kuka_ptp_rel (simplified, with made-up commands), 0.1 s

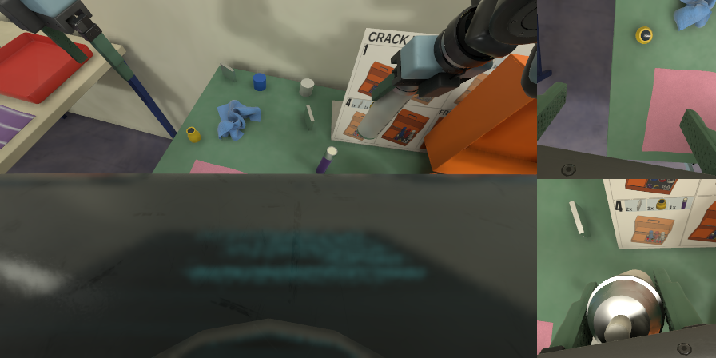R joints 102 60 -67 130 79 -96 65, 434 -252 257, 39 3 -92, 4 -100 -1, 52. L joints 132 59 -97 104 -76 96 -159, 465 319 301, 7 -4 -100, -42 -91 0, 110. Torso joints 474. Base. Head 0 66. Camera 126 0 521, 41 0 -91, 0 -100 0

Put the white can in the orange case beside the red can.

R: PTP_REL {A1 -0.61, A2 3.85, A3 0.78, A4 2.19, A5 0.34, A6 0.39, A7 -0.34}
R: GRIP(41.6)
